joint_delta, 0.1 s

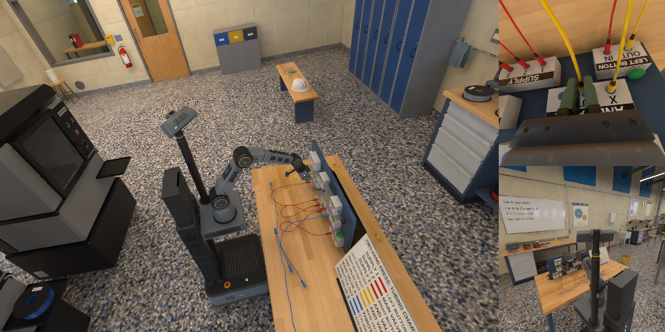R joints -5 32 89 -7 36 15, 636 42 162, 40 -3 -92, 9 100 0, 12. Torso joints 462. Base. Camera 216 -1064 1327, 4 76 -65, 97 -19 -15

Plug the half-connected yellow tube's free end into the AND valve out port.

R499513480500507500488 B500500500
